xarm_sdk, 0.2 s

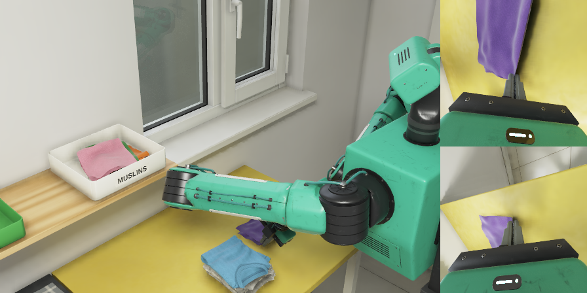R 456 -178 799, 47 0 -88, -88 -1 -47, 2. L 456 72 801, 47 1 -88, -88 0 -47, 2. Base. Camera -458 1077 1907, 65 -58 -49, -67 -75 0
right.set_servo_cartesian([455.9, -178.0, 798.8, -152.0, 0.0, -89.6])
right.set_gripper_position(14)
left.set_servo_cartesian([455.6, 72.3, 801.4, -152.0, 0.4, -90.1])
left.set_gripper_position(15)
base.move(0.0, 0.0, 0.0)

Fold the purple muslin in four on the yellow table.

right.set_servo_cartesian([456.8, -178.4, 798.9, -152.0, 0.0, -89.6])
right.set_gripper_position(298)
left.set_servo_cartesian([455.3, 72.8, 801.0, -151.9, 0.4, -90.0])
left.set_gripper_position(313)
base.move(-0.1, 0.0, 0.0)
